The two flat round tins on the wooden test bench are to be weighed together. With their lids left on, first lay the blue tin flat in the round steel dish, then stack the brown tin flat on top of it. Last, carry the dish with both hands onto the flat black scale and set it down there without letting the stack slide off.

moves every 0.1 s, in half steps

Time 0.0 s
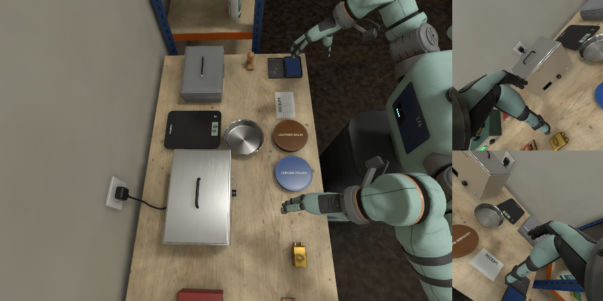C567 R557638386500600500400500502081t513490603i518589604m503590605e604609455 L540637274500600500600500498081t513510603i518411604m503410605e604629223

R503498501 L503496501
Lm500501500
Li498500500m500516499
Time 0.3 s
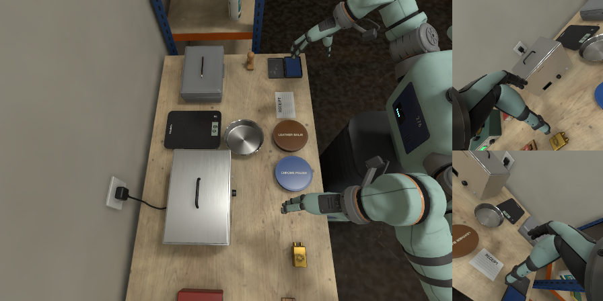C567 R557638386500600500400500502081t513490603i518589604m503590605e604609455 L540637274500600500600500498081t513510603i518411604m503411605e604629223

Li497500500m500537488
Li496500500m501548468
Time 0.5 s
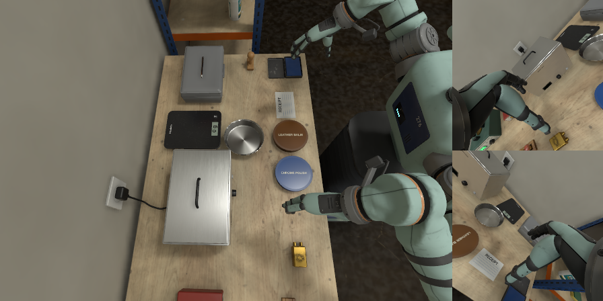C567 R557638386501600500400500502081t513490603i518589604m503590605e604609455 L540637274500600500600500498074t513510603i516411604m503437600e604629223

Li497500500m502537463
Li498500500m501517472
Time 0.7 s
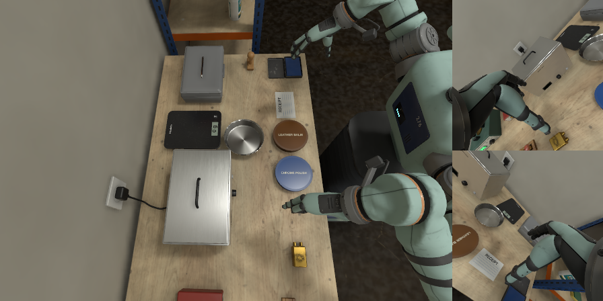C567 R557638386500600500400500502081t513490603i518589604m503590605e604609455 L540637274500600500600500498062t513510603i514411604m505462573e604629223

hold
L503498501m500502494
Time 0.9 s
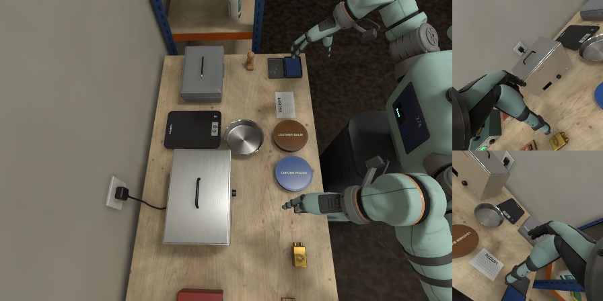C567 R557638386500600500400500502081t513490603i518589604m503590605e604609455 L540637274500600500600500498061t513510603i513411604m505463566e604629223

Lm500500496
Rm500499500
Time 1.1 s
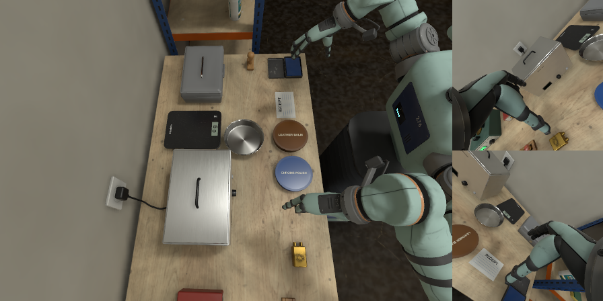C567 R557638386500600500400500502081t513490603i518589604m503590605e604609455 L540637274500600500600500498061t513511603i513411604m505464564e604629223

Ri498500500m500484499
Ri496500500m500463488
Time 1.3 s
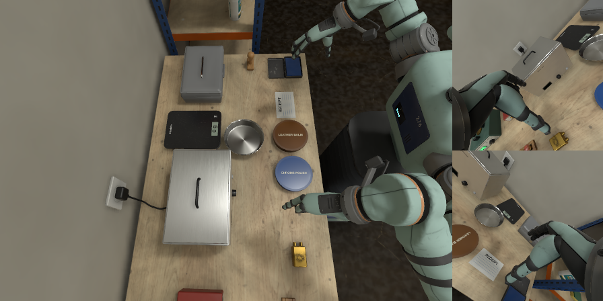C567 R557638386500600500400500502081t513490603i517589604m503581605e604609455 L540637274500600500600500498061t513511603i513411604m505463563e604629223

Ri496500500m501452468
Ri497500500m502463463
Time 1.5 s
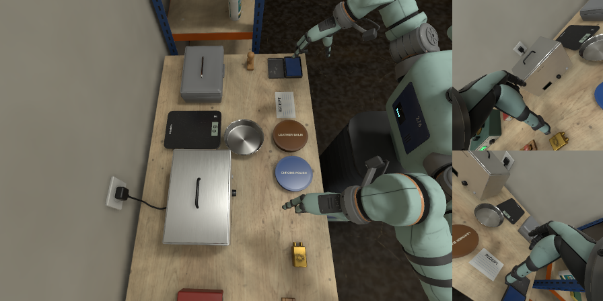C567 R557638386500600500400500502065t513490603i514589604m504546586e604609455 L540637274500600500600500498061t513511603i513411604m505463563e604629223

Rm501483472
hold
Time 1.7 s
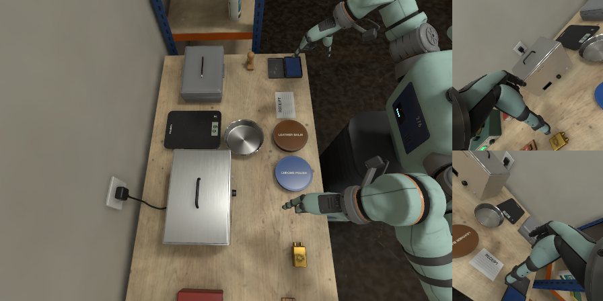C567 R557638386500600500400500502061t513490603i513589604m505537568e604609455 L540637274500600500600500498061t513511603i513411604m505463563e604629223

Rm500498494
Rm500500496 Li500501500
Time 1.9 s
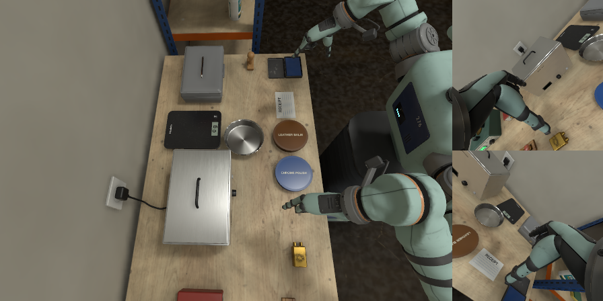C567 R557638386500600500400500502060t513489603i513589604m505536566e604609455 L540637274500600500600500498061t513511603i513411604m505463563e604629223

R502504495t500506501i500495501 L504504504503500501500t500494501i500506501
R500514482t500511501i500489501 L506516508507500501500t500489501i500511501
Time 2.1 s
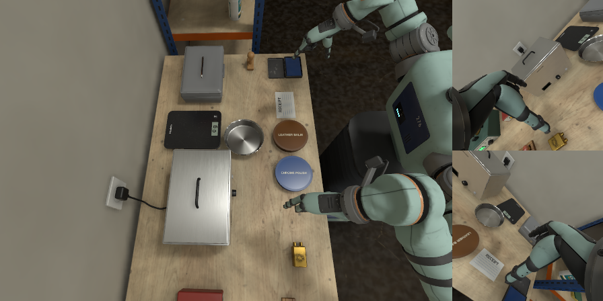C567 R557639385500600500400500502056t513492604i513586605m505537563e603609455 L540638275500600502600500498056t513508604i513415605m505463563e604629222

R497532463498500501500t500512501i500488501 L511534513513500500500t500488501i500515501
R497550444t500513500i500487500 L513554518520500499500t500487500i500512500
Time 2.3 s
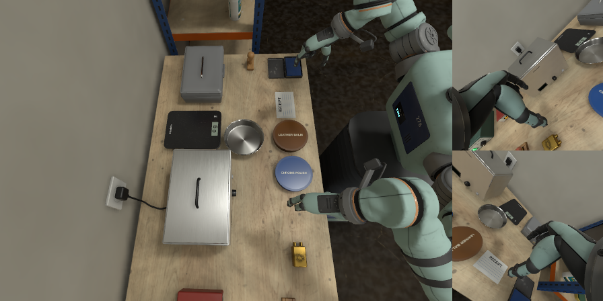C567 R556644380500600499400500502044t513500605i513577605m505537563e600610453 L541643277500600508600500498043t513500605i513425605m505463563e606631221

R496562433498500501500t500502500i500498500m500500499 L515566522524500499500t500495500i500506500
R494564429t500502500i500498500 L517570525526500498500t500495500i500503500
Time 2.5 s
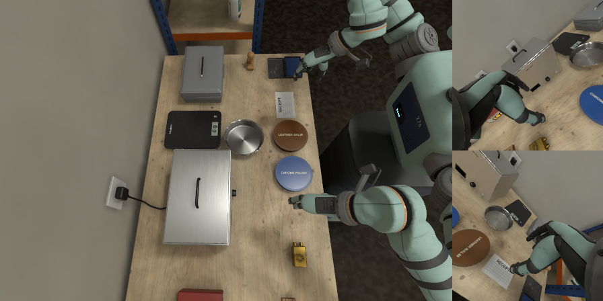C567 R555651372500600499400500503039t513503605i513574605m505537562e594611448 L542651280500599517600500498037t513495604i513428605m505463563e610633218

R494566429t500502500i500499500 L517570525526500498500i500502500m500500499
R497566430496500500500t500504500i500497500 L518570527524500499500
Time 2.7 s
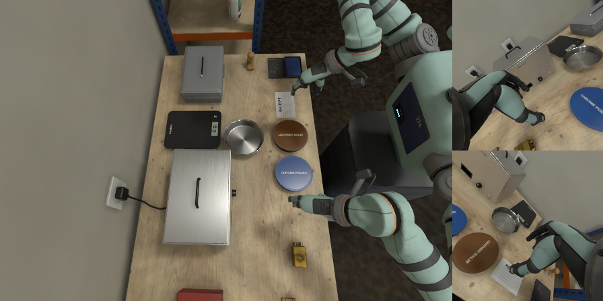C567 R554657366500600499400500503039t513504605i513574605m505537562e587612441 L544657282501597524600500498035t513494605i513429605m505463563e614635216

R497566430 L518570527525500501500
R495566431496498502500i500498500 L516572528527500500500
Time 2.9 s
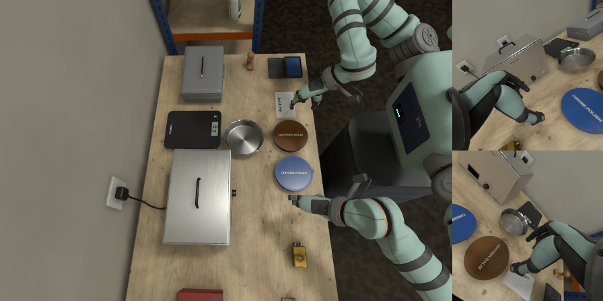C567 R554666356500600498400501503035t513506605i513572605m505537562e581615433 L546668286500593536600500498034t513493605i513430605m505463562e618636215

R493564432496498502500 L516572528526500498500t500499500i499499500
R493566432i500498500 L516572528526500498500
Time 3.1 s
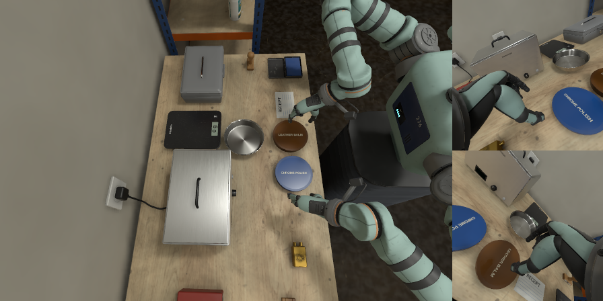C567 R553672350500600497400500502035t513507605i513571605m505537562e576619426 L547674289501591542600500498034t513493605i513430605m505463562e620638214

R493566432496500502500 L515570526527500500500
R496564433 L516570528527500500500
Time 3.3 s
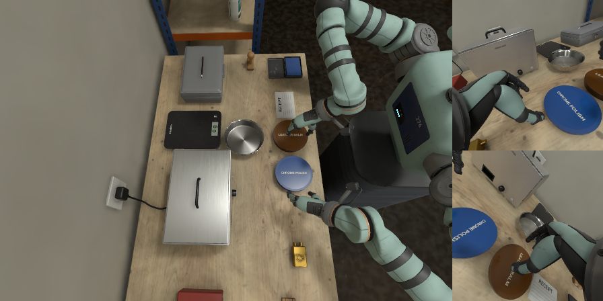C567 R552682340500600496400500502034t513507605i513570605m505537562e572623417 L549684292501584554600500498034t513492605i512429605m505463562e621641213

R497562444t500501500i499500500e475548441 L516566523521500501500
R497558462498500501500e482546455 L512562516513500500500
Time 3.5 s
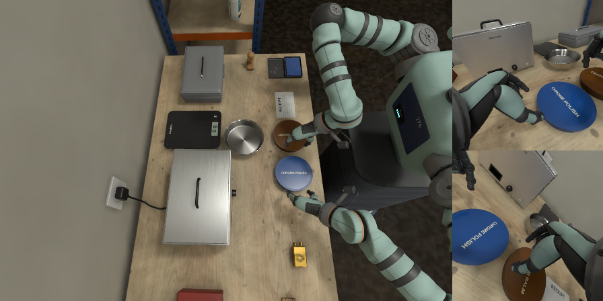C567 R552689334500600496400500502034t513507605i513570605m505537562e569628410 L550692295501580560600500498034t513492605i512429605m505463562e621646212

R499546480e490528476 L508550512509500500500
R500530496e496510488 L504530507
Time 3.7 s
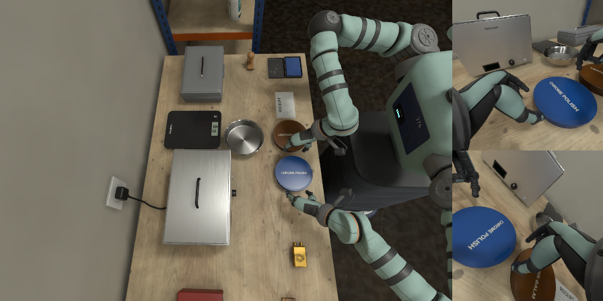C567 R551694332500600496400500502033t513508605i512570605m505537562e568631406 L550697296501579562600500498034t513492605i512429605m505463562e621651212

R501514502498500501500e500498496 L502514504500500500500
hold
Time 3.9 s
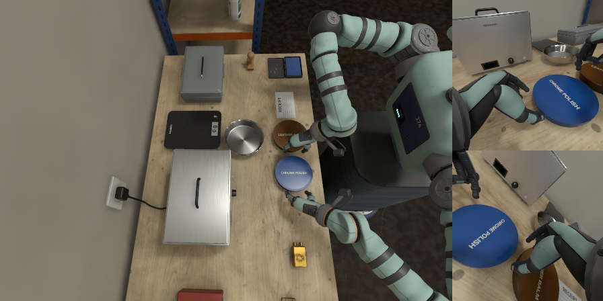C567 R551695332500600495400500502033t513508605i512570605m505537562e568630406 L550698296501579562600500498034t513492605i512429605m505463562e621653212

hold
hold
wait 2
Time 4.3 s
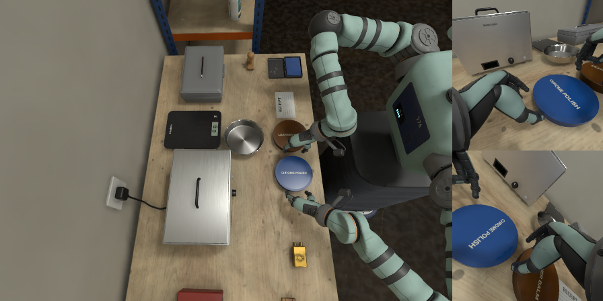C567 R551695332500600495400500502033t513508605i512570605m505537562e568630406 L550698296501579562600500498034t513492605i512429605m505463562e621653212

R504494504 L504494503
hold
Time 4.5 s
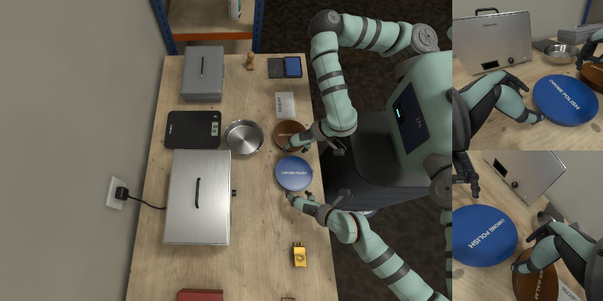C567 R551695332500600495400500502033t513508605i512570605m505537562e568630406 L550698296501579562600500498034t513492605i512429605m505463562e621653212

L504494503
hold
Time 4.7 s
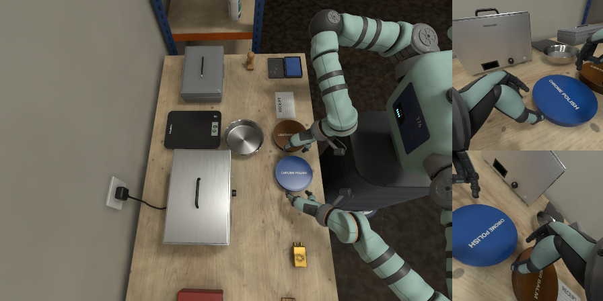C567 R552695333500600495400500502033t513508605i512570605m505537562e569630406 L551698296501579562600500498034t513492605i512429605m505463562e621652212

hold
R498512501 L499512503
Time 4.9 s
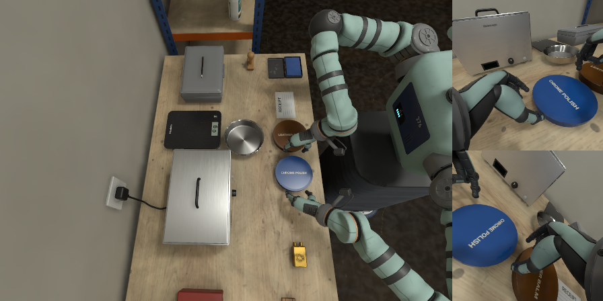C567 R551695332500600495400500502033t513508605i512570605m505537562e569630406 L550698296501579562600500498034t513492605i512429605m505463562e621652212

R496526502 L496528502
R498530501 L499530503
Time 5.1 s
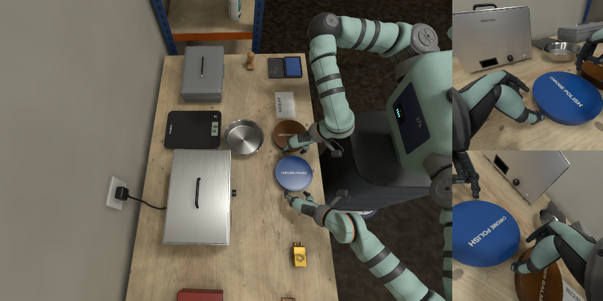C567 R551699332500600495400500502033t513508605i512570605m505537562e568632406 L550702296501579562600500498034t513492605i512429605m505463562e620655212

R500524500 L503524505
R502512495e499500489 L504512512
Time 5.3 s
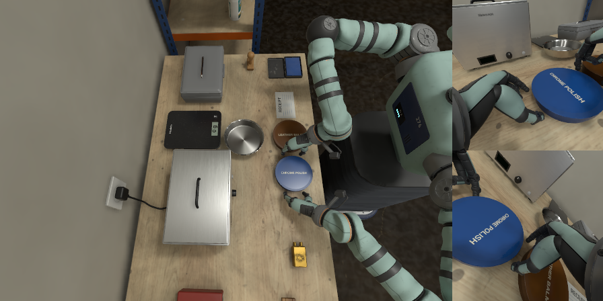C567 R551702332500600495400500502033t513508605i512570605m505537562e568634405 L550705296501579562600500498034t513492605i512429605m505463562e620658213

R502502490497502499500e502490481 L503502519
R502498486e501498479 L503498523
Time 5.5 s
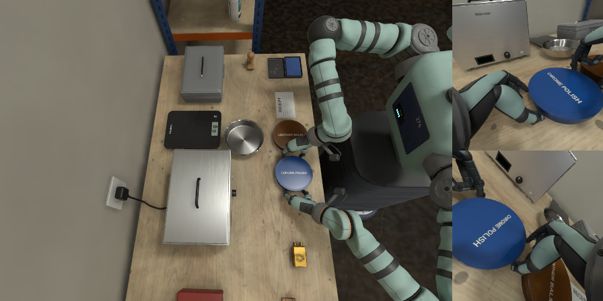C567 R551702330500600494400500503033t513508605i512570605m505537562e568633403 L550705299501579562600500498034t513492605i512429605m505463562e619661213

R502498481500500500500 L503496525
R501496484 L504496521
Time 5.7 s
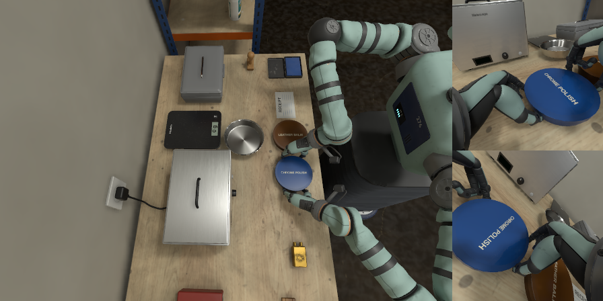C567 R550702329500600495400500503034t508507604i510572605m505537562e568633401 L550705300501579561600500498034t509493604i511428605m505463562e618663214

R503494487i502499500 L504496518i502501500
R503488492 L503490514t505498501i502503501
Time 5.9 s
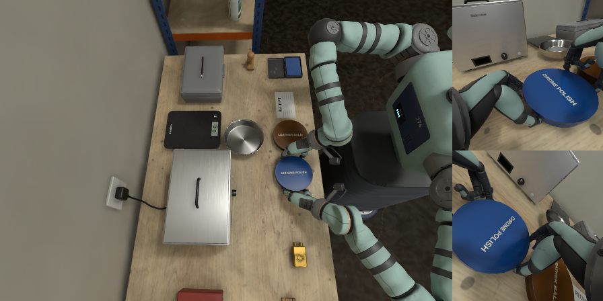C567 R550702328500600495400500504035t507507604i510574605m505537562e568632400 L550705301501579561600500498038t507495604i510426605m505463562e617663214

R500478496 L502480513
R492460502 L495462518t506497501
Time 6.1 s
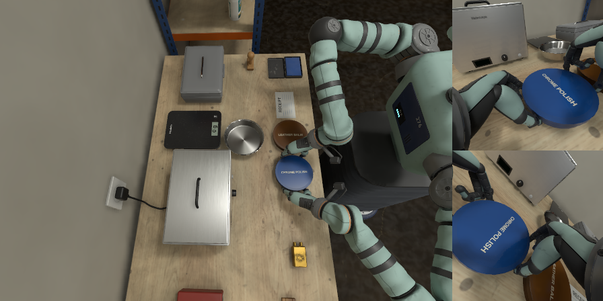C567 R550699328500600495400500504036t506507604i510573605m505537562e568631400 L549702301501579561600500498039t506495604i510426605m505463562e616662214

R485444510m501500499 L486446525m500500499
R473442518498496501500 L477440534500498500500i503504500
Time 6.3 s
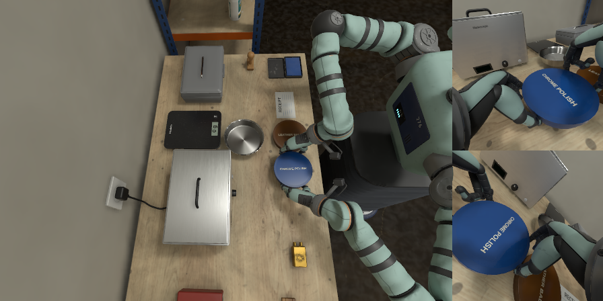C567 R547693330500600495400500503036t506506604i510573605m505537562e569628403 L547697303501579561600500499039t506496604i510426605m505463561e614661215

R460448527498492501500 L467446541498496501500
R443466537496488500500 L454464552498490501500
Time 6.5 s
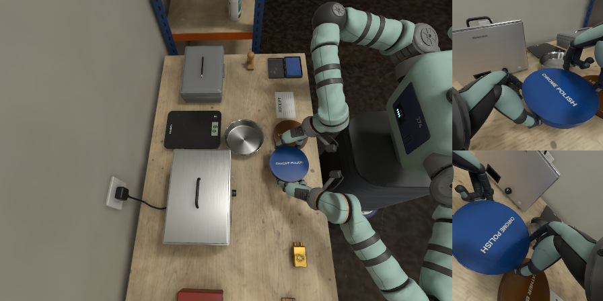C567 R542689334500600494400500500036t506506604i510573605m506537561e570626408 L542692307499580560600500502039t506496604i510426605m505463561e608661217

R430484544496482500500 L446480558498484501500
R426494548494480501500 L444488563496482500500
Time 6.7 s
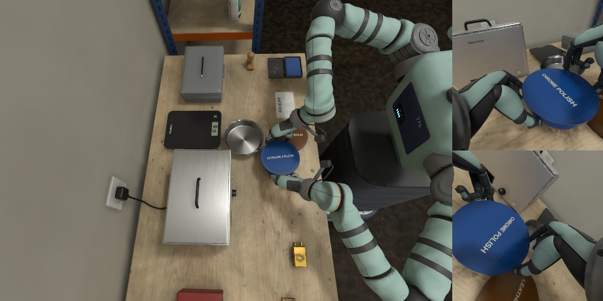C567 R533688339501600493400501493036t506506604i510574605m506537561e570627415 L535691312495581559600500508039t505496604i510426604m505463561e600664222

R424496549494480501500 L444490563496482500500
R426496548494478501500e503538547 L443490564496482502500
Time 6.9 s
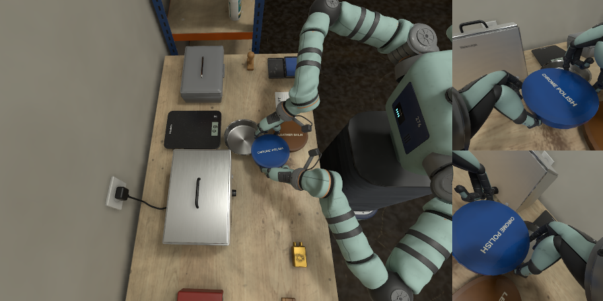C567 R527688344502600491401501488036t506506604i510573605m506537561e571630421 L530690317493582557599499514039t505496604i510425604m505463561e591667229

R426496548494478501500e503538538 L444492563496482502500
R426498548494478501500e503532530 L444492563496480500500
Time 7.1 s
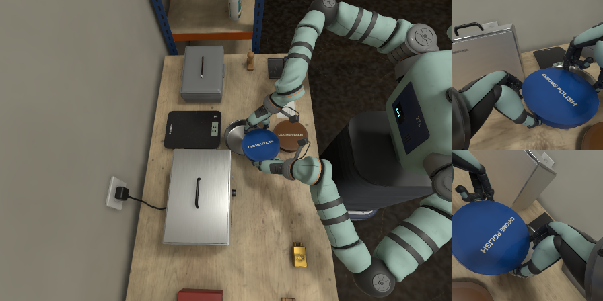C567 R516688351503599489402501479037t506506604i510574605m506537561e571634426 L522690324488583555597500523039t506496604i510425604m505463561e584668237

R430496544496480500500e498534514 L446492562496482500500
R447496533496486500500e496530504 L458492550498486501500
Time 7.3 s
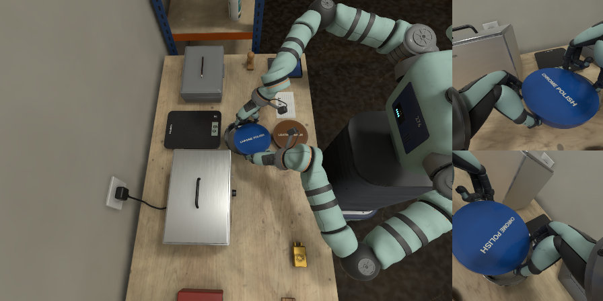C567 R508688356505599488404501472037t506506604i510574605m506537561e572637428 L516690330485584552596500529039t506496604i510425604m505463561e578669246

R468496520496490502500e498516501 L473492536498490501500
R487496506 L489494519
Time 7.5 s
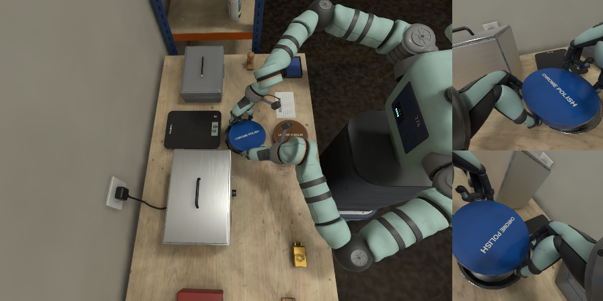C567 R504689358505599487405500470037t506506604i510574605m506537561e572639429 L513689333483584551595500532039t506496604i510425604m505463561e575668250

hold
R505494493500498500500 L503496505
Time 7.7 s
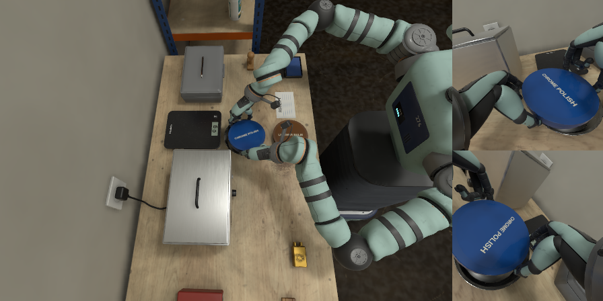C567 R504688358504599487405500469037t506506604i510574605m506537561e572639429 L513689332483584551595500532039t506496604i511425604m505463561e575668251

hold
hold
